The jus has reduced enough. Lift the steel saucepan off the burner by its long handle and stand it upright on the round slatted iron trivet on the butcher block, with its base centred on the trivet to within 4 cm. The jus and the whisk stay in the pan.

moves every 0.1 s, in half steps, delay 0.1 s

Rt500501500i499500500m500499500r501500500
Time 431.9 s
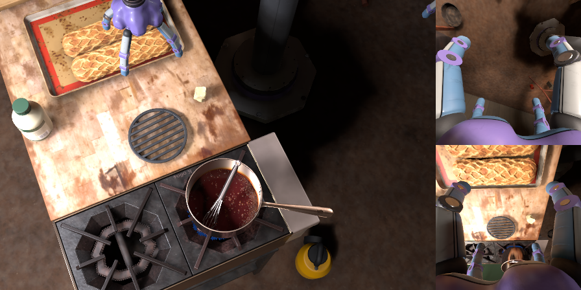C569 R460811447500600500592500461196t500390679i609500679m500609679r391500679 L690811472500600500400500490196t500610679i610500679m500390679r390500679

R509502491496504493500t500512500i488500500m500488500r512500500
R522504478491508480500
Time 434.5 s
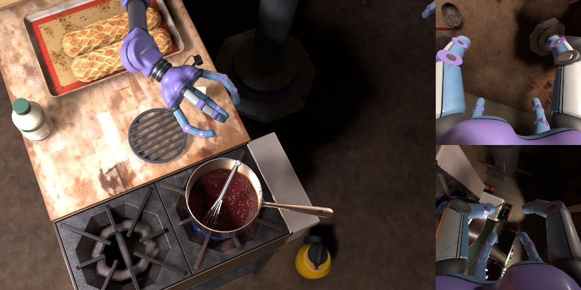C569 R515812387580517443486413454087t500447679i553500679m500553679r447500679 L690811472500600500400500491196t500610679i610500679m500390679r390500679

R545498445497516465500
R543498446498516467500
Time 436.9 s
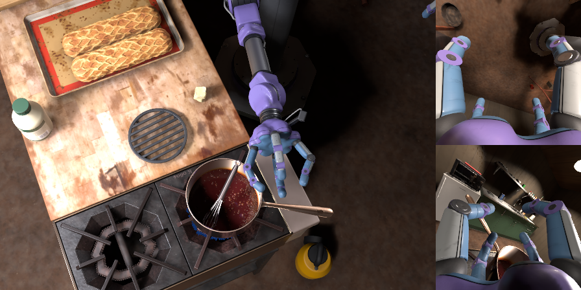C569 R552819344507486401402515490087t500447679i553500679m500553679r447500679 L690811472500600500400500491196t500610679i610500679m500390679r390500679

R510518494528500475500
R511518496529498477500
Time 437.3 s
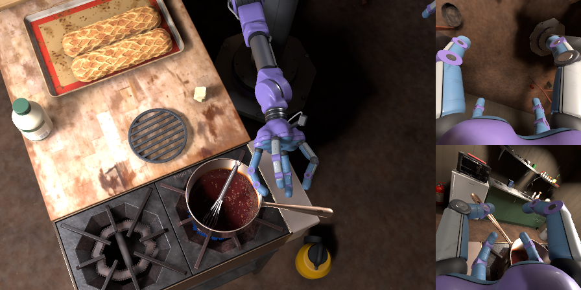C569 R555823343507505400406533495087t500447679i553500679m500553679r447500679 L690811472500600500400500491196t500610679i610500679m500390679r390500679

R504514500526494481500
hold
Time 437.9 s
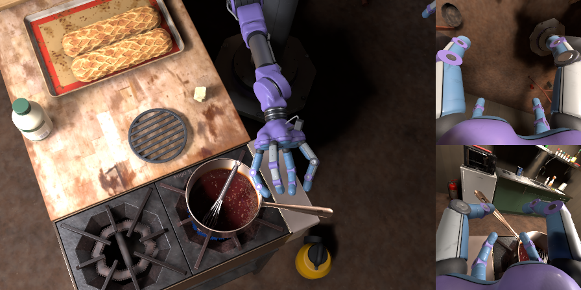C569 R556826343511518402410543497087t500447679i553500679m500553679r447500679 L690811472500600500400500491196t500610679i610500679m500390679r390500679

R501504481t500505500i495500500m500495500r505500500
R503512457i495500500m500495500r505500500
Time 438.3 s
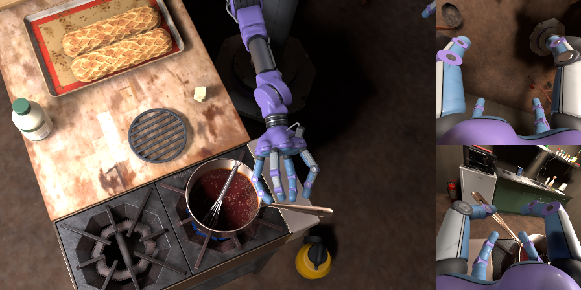C569 R557827337511518402410543497078t500452679i548500679m500549679r451500679 L690811472500600500400500491196t500610679i610500679m500390679r390500679

R502504437t500505500i495500500m500495500r505500500
R501502440501502497500t500505500i495500500m500495500r505500500
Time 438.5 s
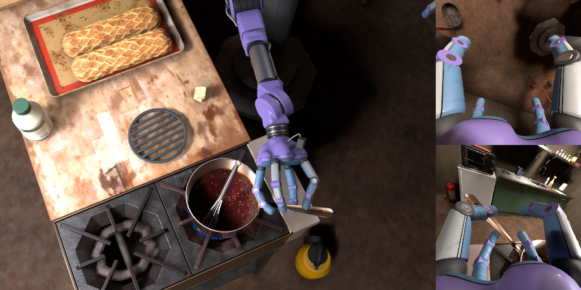C569 R557828330511518402410543498071t500455679i545500679m500545679r455500679 L690811472500600500400500491196t500610679i610500679m500390679r390500679

R501502449t500504500i495500500m500495500r505500500
R504504459501500497500t500504500i495500500m500495500r505500500
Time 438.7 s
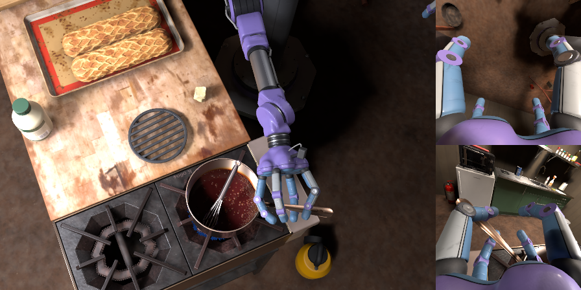C569 R557828324510518402410544498065t500458679i542500679m500543679r457500679 L690811472500600500400500491196t500610679i610500679m500390679r390500679

R504506475t500504500i495500500m500495500r505500500
R501506490t500504500i495500500m500495500r505500500
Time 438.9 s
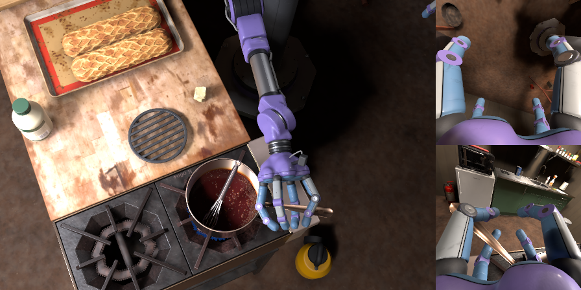C569 R558829320511518402411545498059t500461679i539500679m500540679r460500679 L690811472500600500400500491196t500610679i610500679m500390679r390500679

R497506499t500504500i495500500m500495500r505500500
R497504502501500502500t500504500i494500500m500494500r505500500
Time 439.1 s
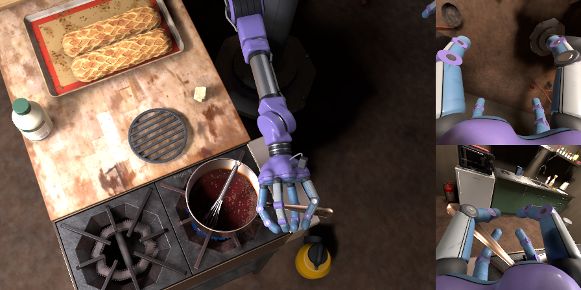C569 R558829320511518402411545498054t500463679i537500679m500537679r463500679 L690811472500600500400500491196t500610679i610500679m500390679r390500679

R497504502t500504500i494500500m500494500r506500500
R498504501t500504500i494500500m500494500r506500500
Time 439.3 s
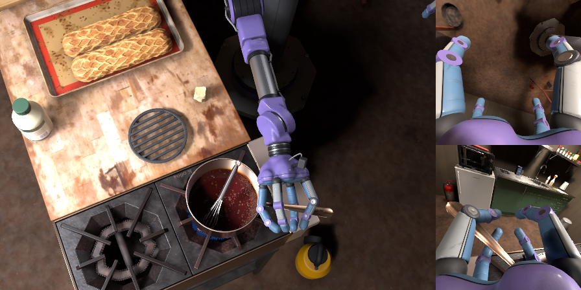C569 R557830320510518402410544499048t500466679i533500679m500533679r466500679 L690811472500600500400500491196t500610679i610500679m500390679r390500679

R497504499501500502500t500504501i494500500m500494500r506500500
R496502500499498503500t500504501i494500500m500494500r506500500
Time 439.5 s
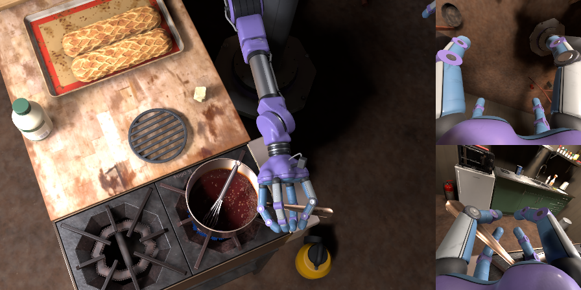C569 R557830320510518402410544499042t500468679i530500679m500530679r470500679 L690811472500600500400500490196t500610679i610500679m500390679r390500679

R497502502499498503500t500505500i494500500m500494500r506500500
R497504502500500504500t500506499i494500499m500494499r506500499
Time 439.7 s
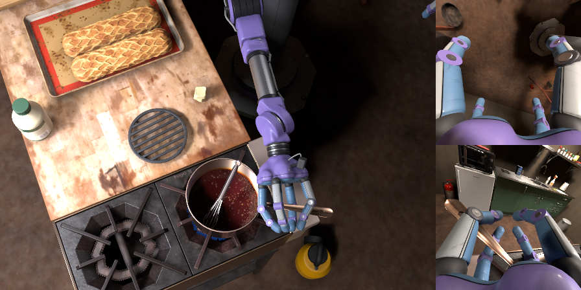C569 R557830320511518402410543498036t500471680i526500679m500526679r474500679 L690811472500600500400500491196t500610679i610500679m500390679r390500679

R497502499500500504500t500506499i494500499m500494499r506500499
R497502499500500504500t500505500i494500500m500494500r506500500
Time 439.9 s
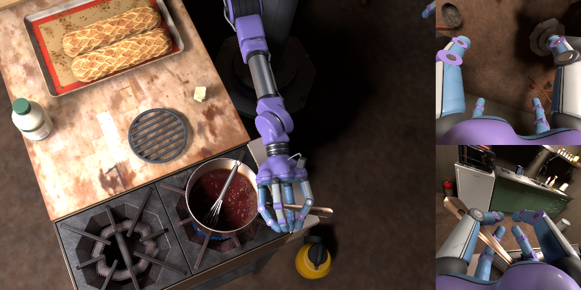C569 R556831320511518402409542498028t500475679i522500679m500523679r477500679 L690811472500600500400500491196t500610679i610500679m500390679r390500679

Rt500504500i495500500m500495500
R498504501500498504500t500505500i495500500m500495500r505500500
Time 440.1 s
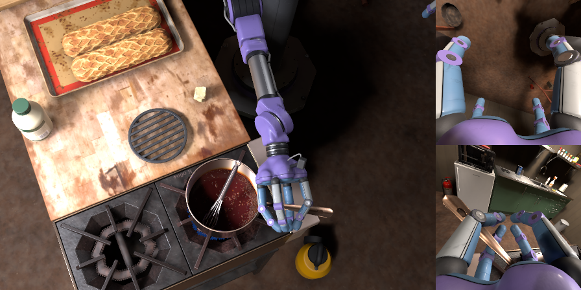C569 R556831320510519402409540498022t500478679i519500679m500519679r480500679 L690811472500600500400500491196t500610679i610500679m500390679r390500679

Rt500505500i494500500m500494500r506500500
Rt500505500i495500500m500495500r506500500
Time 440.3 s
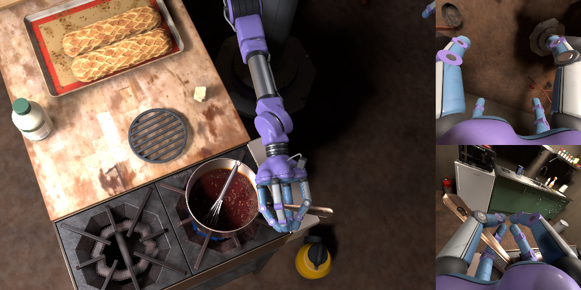C569 R556832320511519402408539497016t500481679i516500679m500516679r483500679 L690811472500600500400500491196t500610679i610500679m500390679r390500679

R500498500498500501500t500505500i494500500m500494500r506500500
Rt500505500i494500499m500494499r506500499
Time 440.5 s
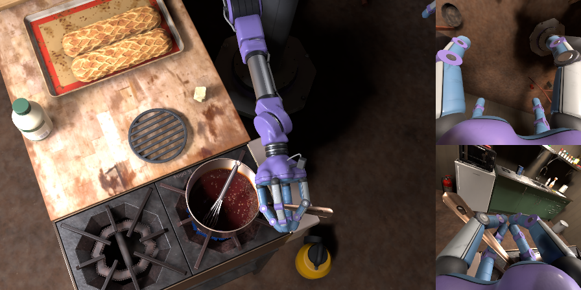C569 R556832320511519402408539497010t500484679i513500679m500513679r486500680 L690811472500600500400500491196t500610679i610500679m500390679r390500679

Rt500505500i494500499m500493499r507500499
R502500499500500504500t500506500i494500499
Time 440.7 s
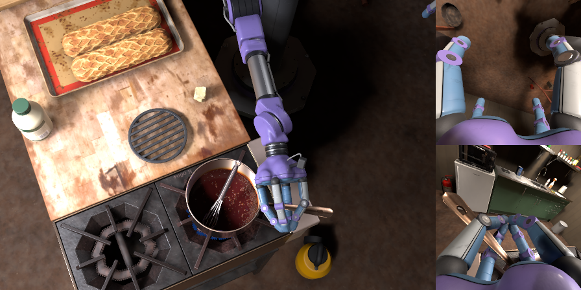C569 R556831320511518402408538497006t500487679i512500680m500512680r488500680 L690811472500600500400500491196t500610679i610500679m500390679r390500679

R504498500500498521500t500507499
R506496499500496532500t500504498i493500497m500493497r507500497
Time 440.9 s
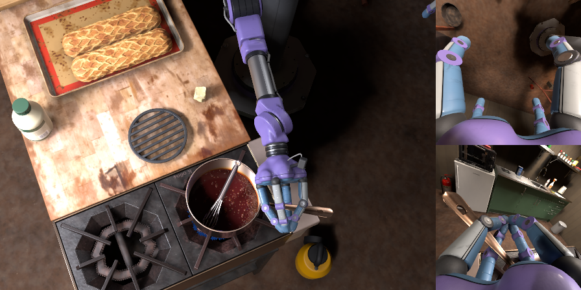C569 R556831320510518402407536497004t500488681i511500681m500512681r489500681 L690811472500600500400500491196t500610679i610500679m500390679r390500679

R506494499500494537500t500507496i489500495m500489495r511500495
R506494499503494537500
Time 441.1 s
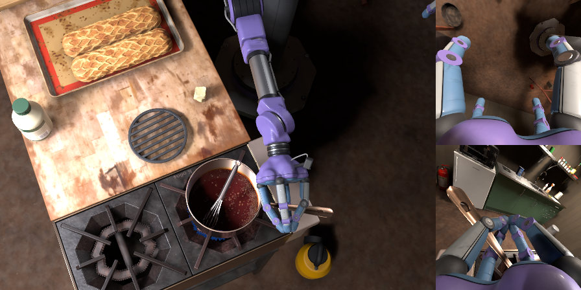C569 R557831320510519402403523495004t500488681i511500681m500512681r489500681 L690811472500600500400500491196t500610679i610500679m500390679r390500679

R506498499505498538500m500488496r512500496
R508498498508500539500t500514492i479500488m500477489r523500489
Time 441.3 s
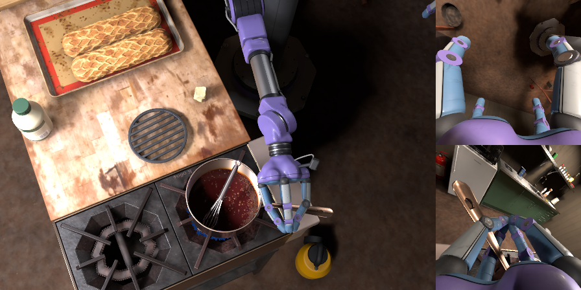C569 R557830320509521403401510493002t500489680i510500681m500511682r488499682 L690811472500600500400500491196t500610679i610500679m500390679r390500679

R508498498511500540500t500523484i464500474m501462474r542501473
R503490498511500535500t500532476i451499458m504452459r560503453
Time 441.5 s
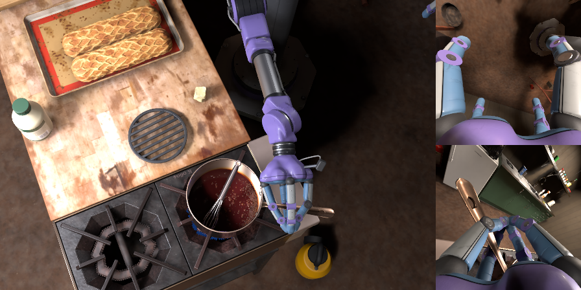C569 R559831320506524403400499494000t500492679i509502681m495506681r481496685 L690811472500600500400500490196t500610679i610500679m500390679r390500679

R499472498
R499452498i454496460r557507456
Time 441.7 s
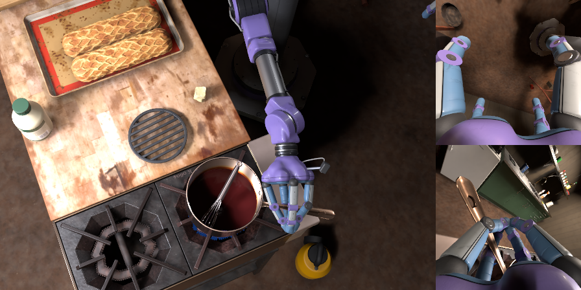C569 R558832320504526404401492494000t500494678i507505680m493505680r485493683 L690811472500600500400500491196t500610679i610500679m500390679r390500679

R502446499506500515500t500528478
R500446500
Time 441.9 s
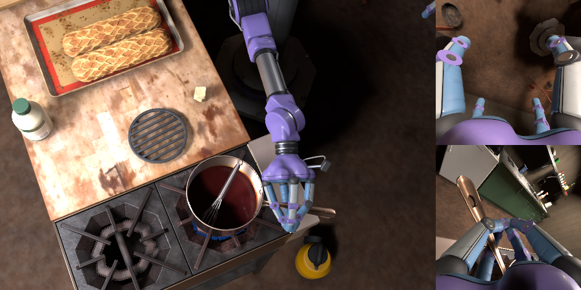C569 R558827320504525403400493494000t500494678i506506679m493505680r485492683 L690811472500600500400500491196t500610679i610500679m500390679r390500679

R500444500
R501446502512500521500
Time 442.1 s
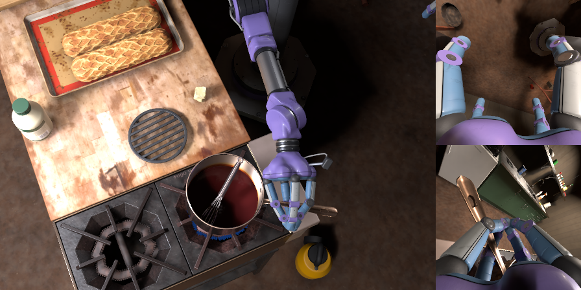C569 R558822320504525403400493494000t500494678i506506679m493505680r486492683 L690811472500600500400500490196t500610679i610500679m500390679r390500679

R503464501514500524500
hold
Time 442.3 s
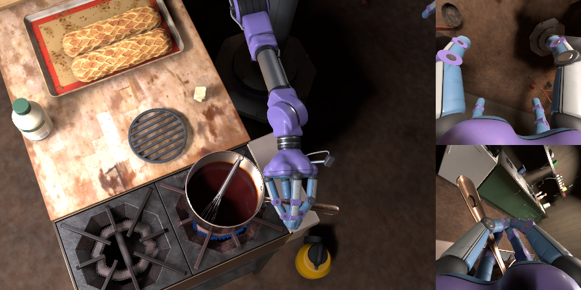C569 R558818320504526403401491494000t500494677i506506679m493505680r485492683 L690811472500600500400500491196t500610679i610500679m500390679r390500679

R500494500512500518500
R500496500511500516500
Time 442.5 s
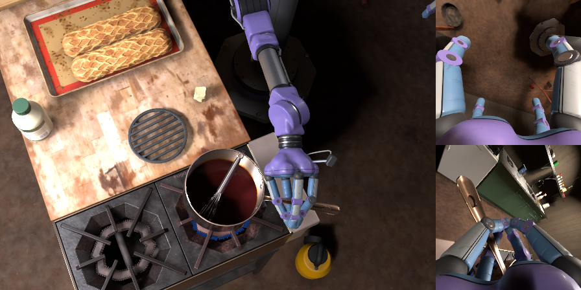C569 R558818320503527404401489493000t500494677i506506679m493505680r486492683 L690811472500600500400500491196t500610679i610500679m500390679r390500679

R501494502511500519500
hold
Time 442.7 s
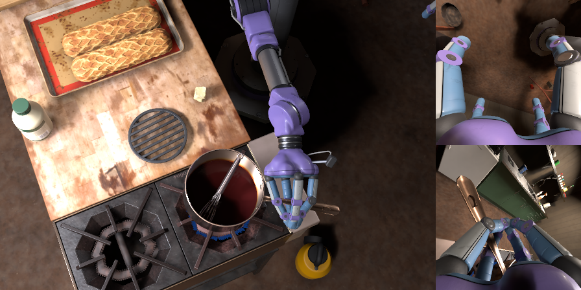C569 R558818319503528404401489493000t500494677i506506679m493505680r485492683 L690811472500600500400500491196t500610679i610500679m500390679r390500679

R501494502511500519500
R495488503511502515500
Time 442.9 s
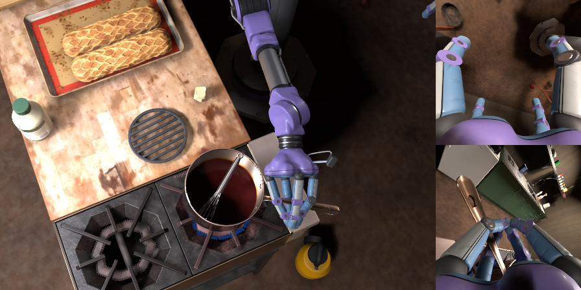C569 R558818320503528404401487493000t500494677i506506679m493505680r485492683 L690811472500600500400500491196t500610679i610500679m500390679r390500679

R484482504509502509500
R471478509509504504500
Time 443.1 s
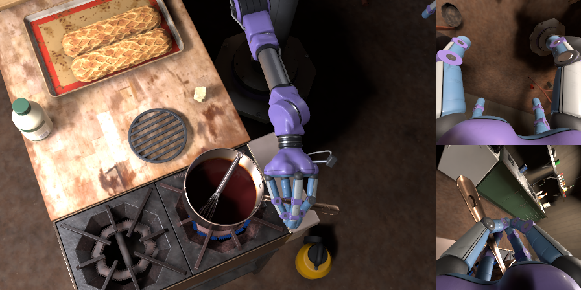C569 R557817320503528404401489494000t500494677i506506679m493505680r486492683 L690811472500600500400500491196t500610679i610500679m500390679r390500679

R458476514507508501500
R443478525506510503500
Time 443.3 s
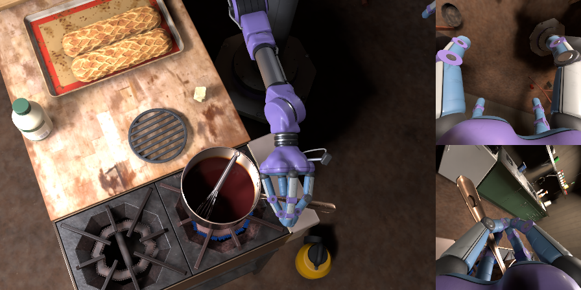C569 R554815321503528404400493495000t500494677i506506679m493505680r485492683 L690811472500600500400500491196t500610679i610500679m500390679r390500679

R435482536507510508500
R430490546510510513500
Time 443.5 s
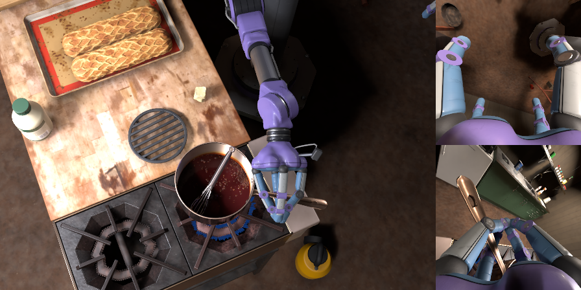C569 R548813324501527404400498499000t500494677i506506679m492505680r486492683 L690811472500600500400500490196t500610679i610500679m500390679r390500679

R430494551509510516500
R429498553509510516500
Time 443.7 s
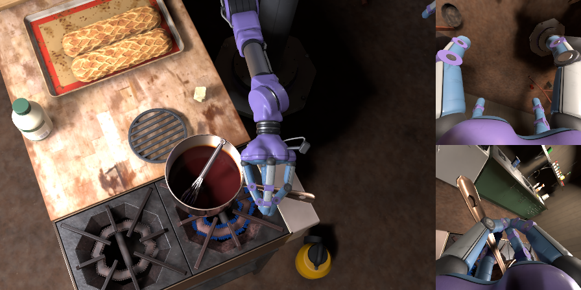C569 R540813328498526404400499502000t500494677i506506679m492505680r486492683 L690811472500600500400500491196t500610679i610500679m500390679r390500679

R430498555509510516500
R431500557511510515500
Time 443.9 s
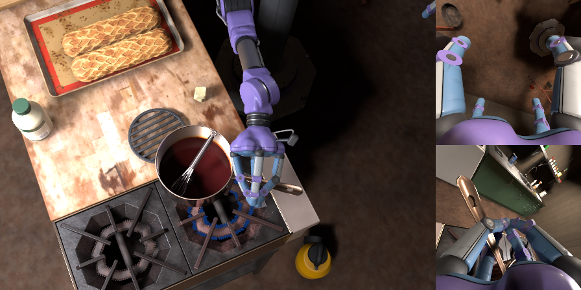C569 R532813334494526404400499505000t500494677i506506679m492505680r486492683 L690811472500600500400500490196t500610679i610500679m500390679r390500679

R431502557511510516500
R431508557511510516500
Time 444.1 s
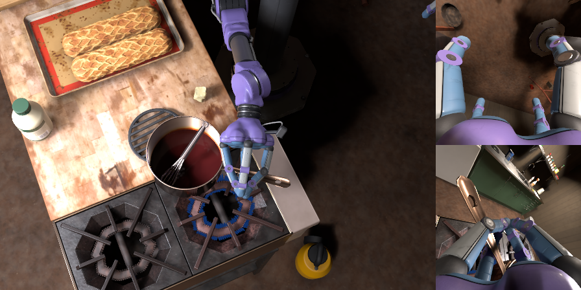C569 R525814340491526404400499509000t500494677i506506679m492505680r486492683 L690811472500600500400500490196t500610679i610500679m500390679r390500679

R432510559511510515500
R435516559511508515500
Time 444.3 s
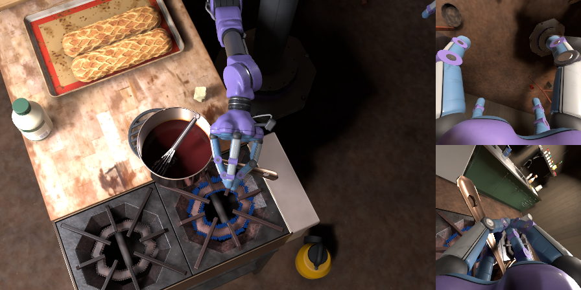C569 R518815346488525404401498512000t500494677i506506679m492505680r486492683 L690811472500600500400500490196t500610679i610500679m500390679r390500679

R438518557512506514500
R442520553513506516500
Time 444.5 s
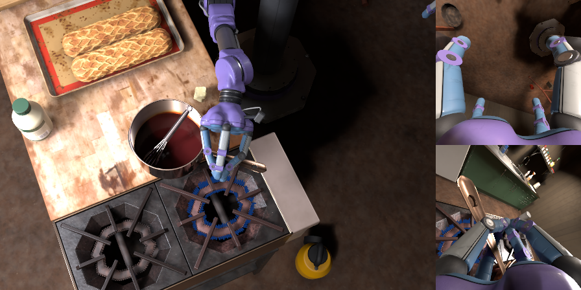C569 R511817352486525404401499514000t500494677i506506679m492505680r486492683 L690811472500600500400500490196t500610679i610500679m500390679r390500679

R448518547512506514500
R458520540512506514500
